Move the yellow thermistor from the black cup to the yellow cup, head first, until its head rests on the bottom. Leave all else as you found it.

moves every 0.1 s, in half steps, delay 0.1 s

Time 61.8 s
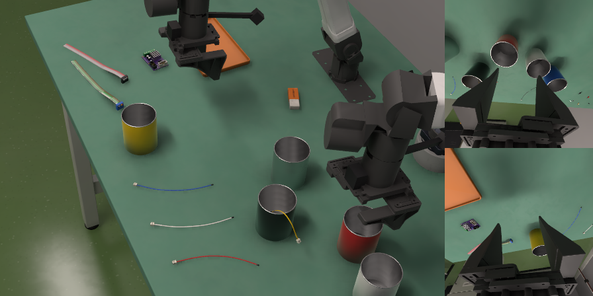C546 R502734533500600499535499406075 L575725431499600501535501406075

hold
R502498494500496500500 L504502495
R505496486500492503500 L509502487
R511492471502480504500 L524504471
R519486454504468508460 L540504452
R526482440505456511460 L553504437
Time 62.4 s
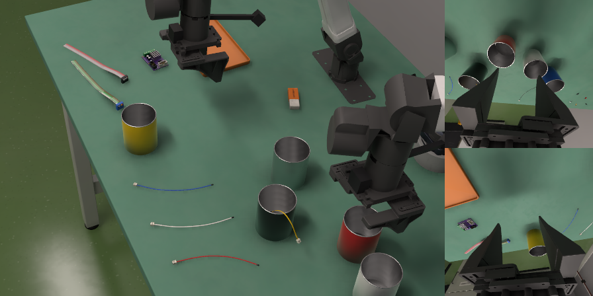C546 R503734530499600499539499408074 L577725429500600501537501407075

R530478432507450515468 L561506430
R529476430507446515500 L564508426
R530474428507444518500 L564510426
R528474428507444518500 L559510429
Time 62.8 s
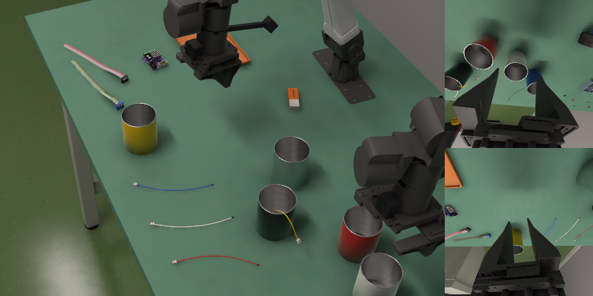C546 R508732519494600500560503420032 L586726418500600501540501408075

R529474430507442518500 L552510436
R528476428507442518500 L539508450
R529480430508442516500 L527506463
R528484431508442516500 L515504476
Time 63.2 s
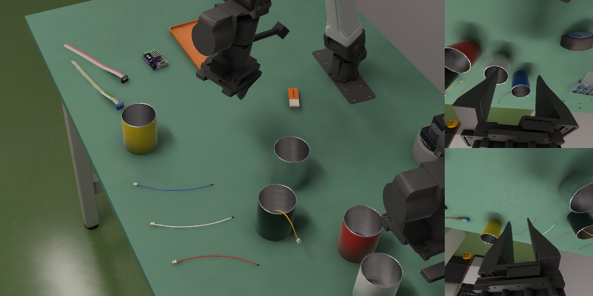C546 R514728507487599499579510440032 L594728409500600501539500408075

R528488431511444515500
R526490430510442517500
R526492427510442517500
R526492427510442517500
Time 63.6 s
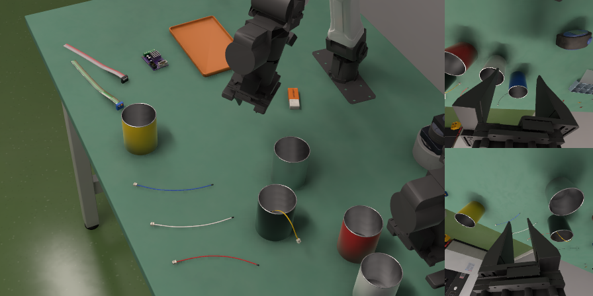C546 R521726494480598496593518468032 L596728407500600501536500407075

R523494425510442517500
R521496424509442519500
R519500423509442519500
R521502421507442518500
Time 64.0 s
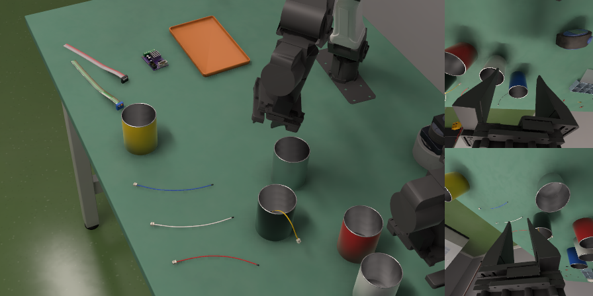C546 R525725484475597494597524491032 L596728407500600501536500407075

R522502419507440518500
R523504418507440518500
R524504416506440519500
R525506414506440519500
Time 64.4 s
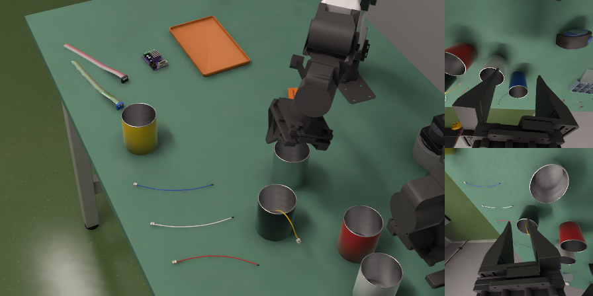C546 R531726471471595488592531522032 L596728407500600501536500407075

R523508415506440519500
R522508412506440519500
R522512412506440519500
R523512411506440519500
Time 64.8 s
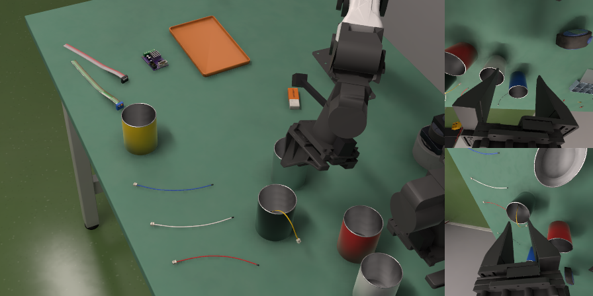C546 R536728460469593483582536544032 L596728407500600501536500407075

R525514412506438519500
R524512416504440518500
R522512422505444516500
R518508434504454515500
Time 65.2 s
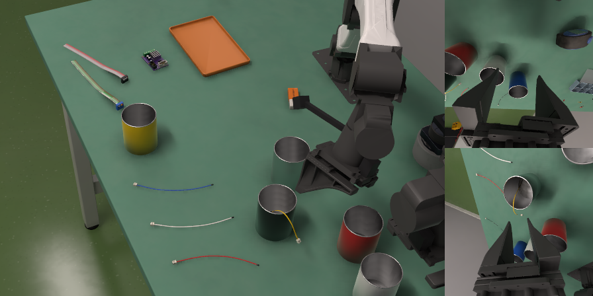C546 R541730449468592477564539566032 L596728407500600501536500407075

R512504447503464512500
R506502465501476508500
R500498480500484507500
hold
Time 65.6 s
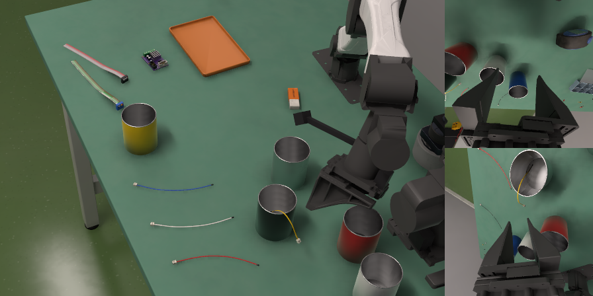C546 R544731441469591473551541576032 L596728407500600501536500407075

hold
R495496494
R490502497500500503500
R483514500502502501500
R476530502504504501500
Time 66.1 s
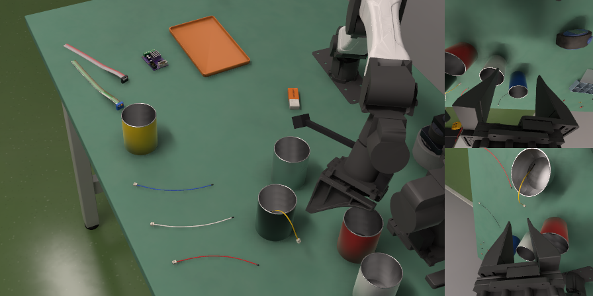C546 R543732441468591472549540577032 L596728407500600501536500407075

R470548503507506500500
R468560496
R468562489
R471554486
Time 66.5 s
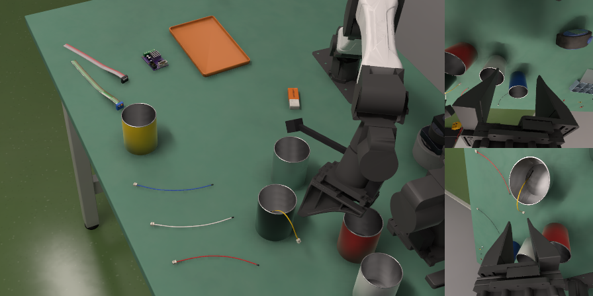C546 R539739442468592477552537577032 L596728407500600501536500407075

R473544483
R479532482
R486522482
hold
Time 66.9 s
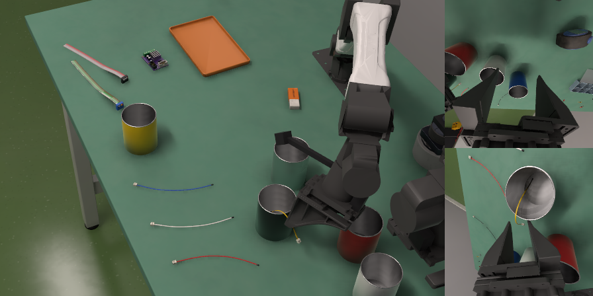C546 R536745442467592478552537577032 L596728407500600501536500407075

hold
R499508492
R499508494498498499468
hold
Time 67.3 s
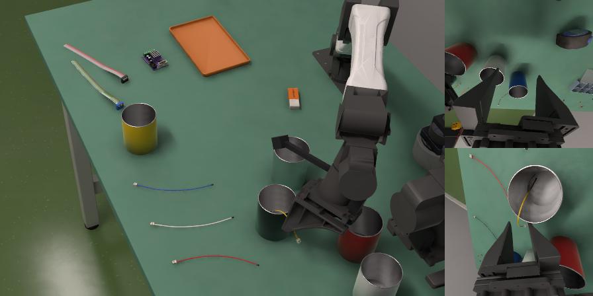C546 R535746441467592477552538577031 L596728407500600501536500407075

R501506496
hold
hold
hold
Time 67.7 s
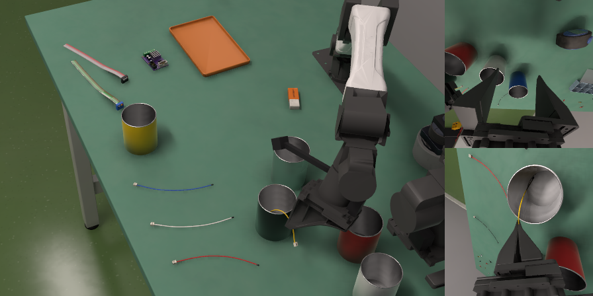C546 R535746441467592477552538577000 L596728407500600501536500407075

hold
hold
hold
hold
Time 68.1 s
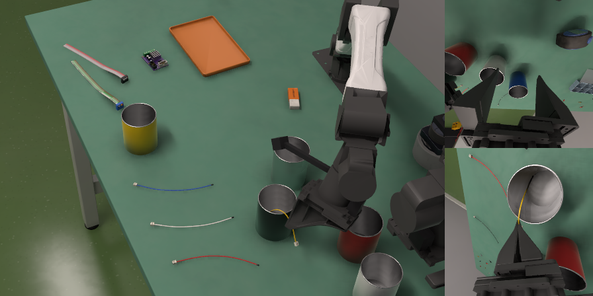C546 R535746441467591477552538577000 L596728407500600501536500407075

hold
R501502496
R500500497
R498494499
R499486502
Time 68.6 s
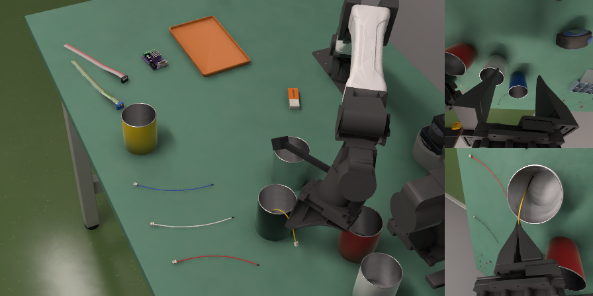C546 R535746441467591477552538576000 L596728407500600501536500407075

R499472504497498500500
R501452508494498501500
R503426510490500500500
R503406512486500502500
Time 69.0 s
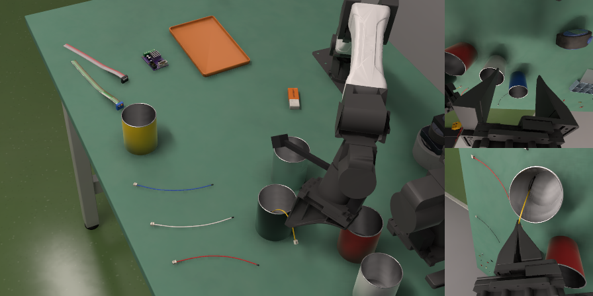C546 R535744441467591475552540576000 L596728407500600501536500407075

R504392515480500503500
R501388523478500503500
R486396532477500501500
R467414542480500500500
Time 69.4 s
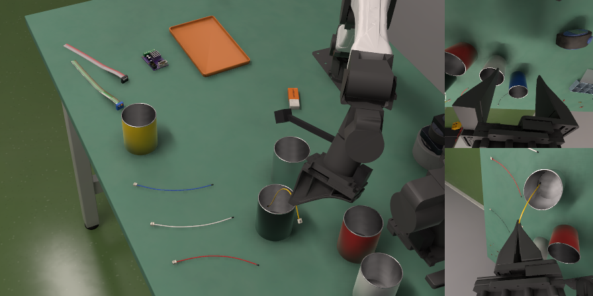C546 R535728442465588466551548571000 L596728407500600501536500407075

R444436553482500497500
R424458563487498498500
R408478572491496496500
R397490576492492494500
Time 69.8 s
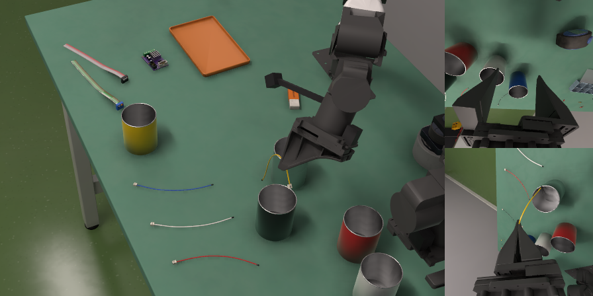C546 R526717453464585461554553565000 L596728407500600501536500407075

R391494574
R391494574494488495500
R395492572494488495500
R400494573495488494500
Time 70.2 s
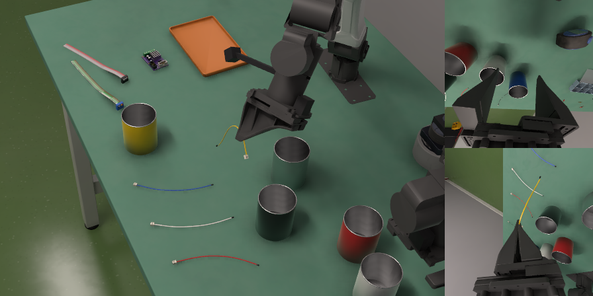C546 R508717468466585460557552563000 L596728407500600501536500407075

R403494575495488494500
R407498573498486493500
R414498571498486493500
R420498565498486493500
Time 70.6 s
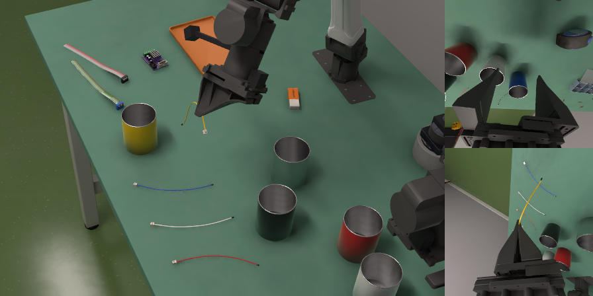C546 R493717479468585459559552562000 L596728407500600501536500407075

R430504558
R441506554500488493500
R454506546501488491500
R462504539
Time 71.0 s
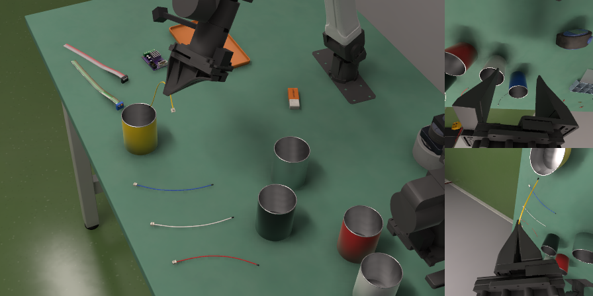C546 R480716490469585458558552562000 L596728407500600501536500407075

R474506533
R482506524
R491506516
R497506508
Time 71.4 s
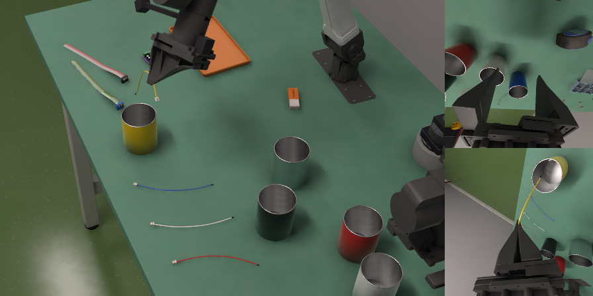C546 R473716496472586457558551564000 L596728407500600501536500407075

R500506503501494496500
hold
hold
hold
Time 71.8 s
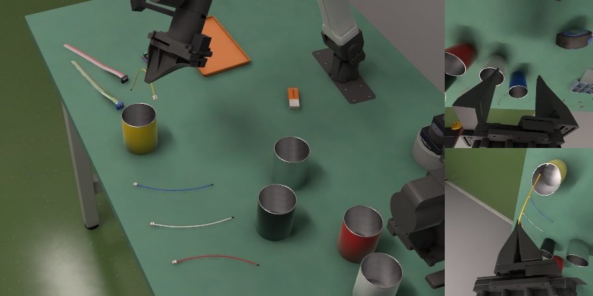C546 R472716497473586457558550565000 L596728407500600501536500407075

hold
hold
hold
hold
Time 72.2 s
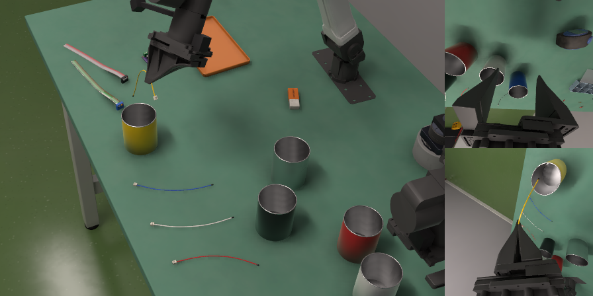C546 R472716497474586457558550565000 L596728407500600501536500407075

hold
hold
hold
hold
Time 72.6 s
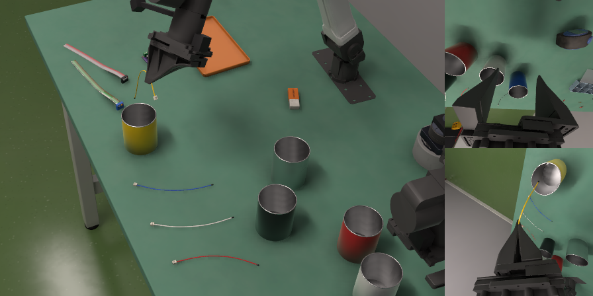C546 R472716497474586457558550565000 L596728407500600501536501407075

hold
hold
hold
hold
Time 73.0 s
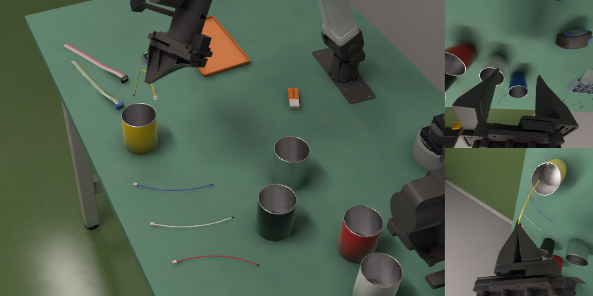C546 R472716497474586457558550565000 L596728407500600501536501407075

hold
hold
R504508498
R504512495
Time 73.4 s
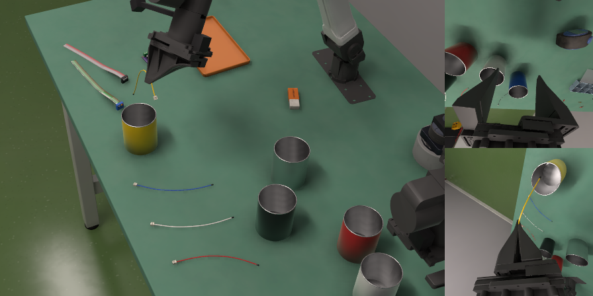C546 R472716497474586457558550565000 L596728407500600501536501407075

R506524492500498497500
R505534489497498498500
R503548485492498497500
R502552484486498495500
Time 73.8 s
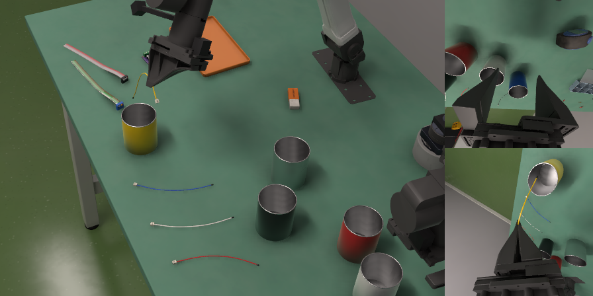C546 R473719497476588458558548566000 L596728407500600501536501407075

R492552487479500492500
R486552492471500489500
R476548502466500485500
R471546509463500483500
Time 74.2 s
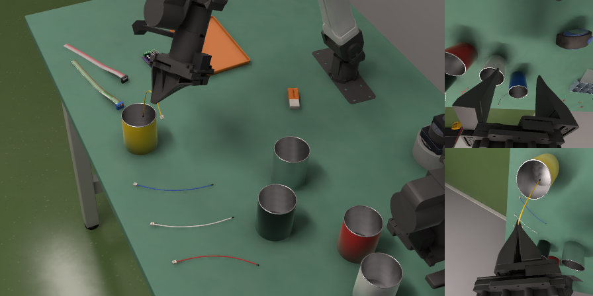C546 R474731498482587454562547563000 L596728407500600501536501407075

R470544508463498483500
R476546505466496485500
R484538498474494491500
R490530493481494496500
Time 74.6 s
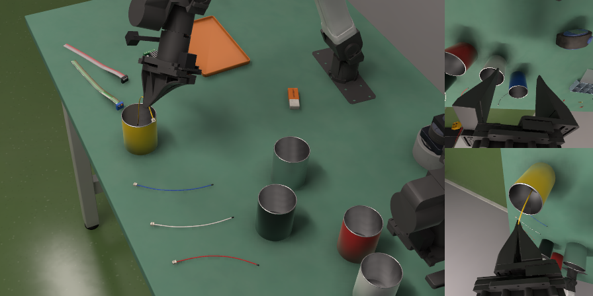C546 R470738502488581443568549554000 L596728407500600501536501407075

R494518488486494499500
R494510488
hold
R495502489
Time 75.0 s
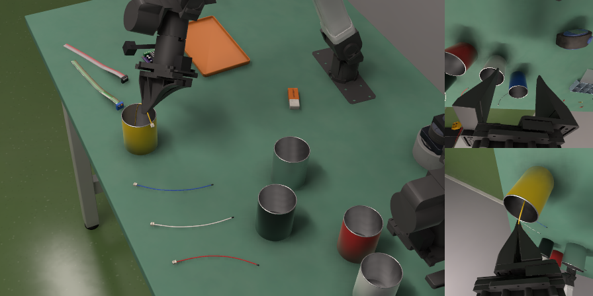C546 R469742502491578438569550553000 L596728407500600501536501407075

hold
hold
hold
hold
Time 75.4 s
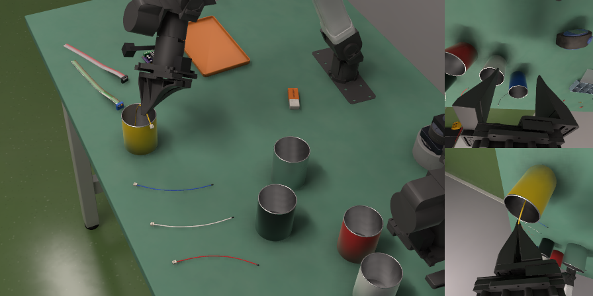C546 R469742502490577437568551552000 L596728407500600501536501407075

hold
hold
hold
hold
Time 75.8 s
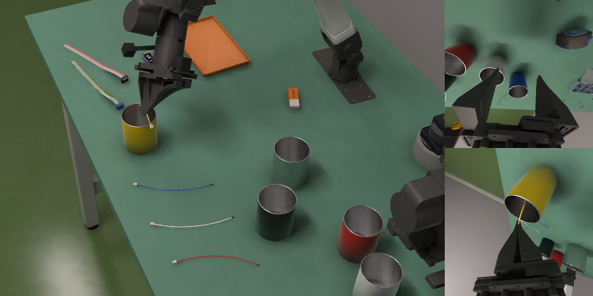C546 R469742502490577437568551552000 L596728407500600501536501407075

hold
R499502494497496500518
hold
hold
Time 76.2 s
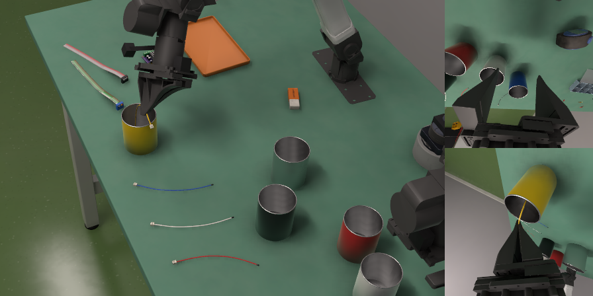C546 R469742502490577437568551552010 L596728407500600501536501407075

hold
R500496497
R500490500
R504478505
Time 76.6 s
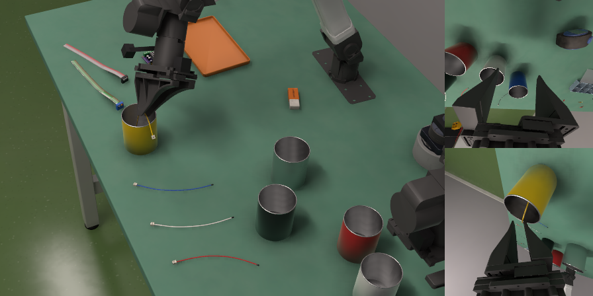C546 R469742501491577437568551552018 L596728407500600501536501407075

R507462510
R513442517
R517418525
R520408527500498497540
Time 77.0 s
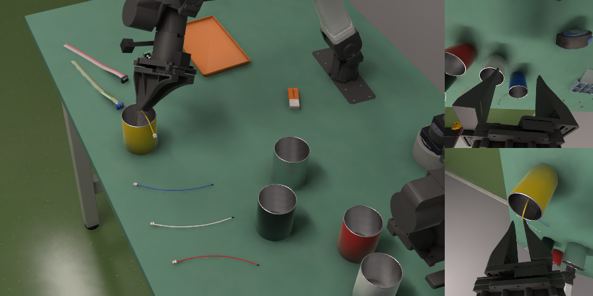C546 R468738503489577437567552552018 L596728407500600501536501407075

R524410528501496496540
R527428524502496494540
R529448521501496491540
R527468517501496491540
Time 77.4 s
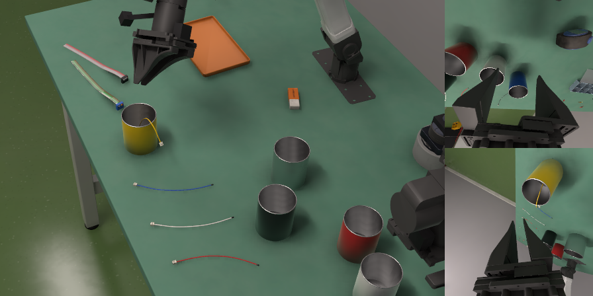C546 R468722507487576436566555552035 L596728407500600501536501407075

R523484509500496493529
hold
R514496501
hold
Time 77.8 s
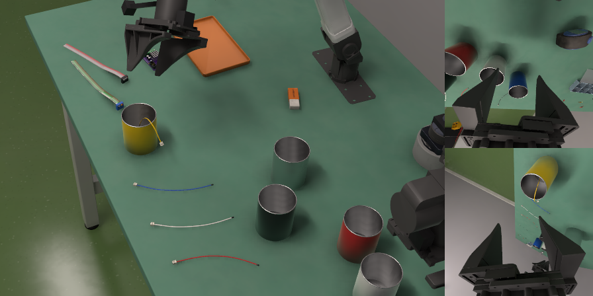C546 R470720508489577437567552552075 L596728407500600501536501407075

R508494499498498499500
R506494499
hold
hold
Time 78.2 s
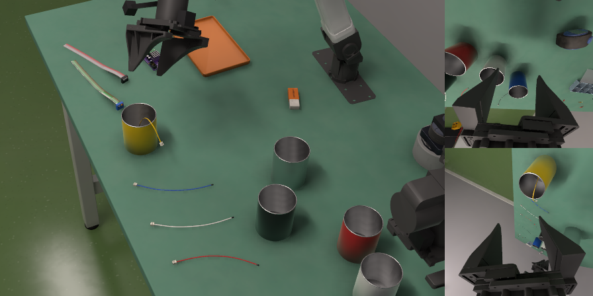C546 R471720509490577437568552552075 L596728407500600501536501407075

hold
hold
hold
hold
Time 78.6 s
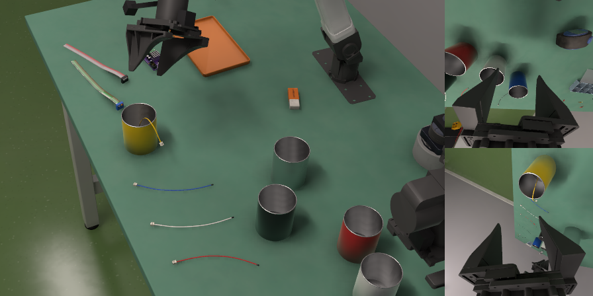C546 R471720509490577437568552552075 L596728407500600501536501407075

hold
hold
hold
hold
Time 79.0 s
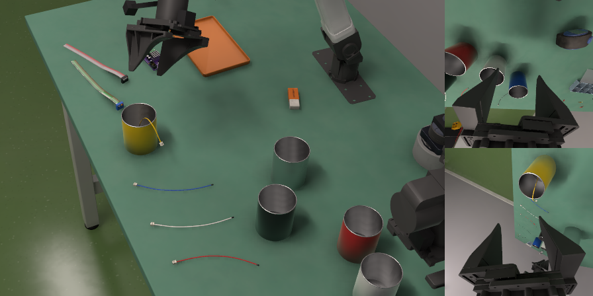C546 R471720509490577437568552552075 L596728407500600501536501407075

done
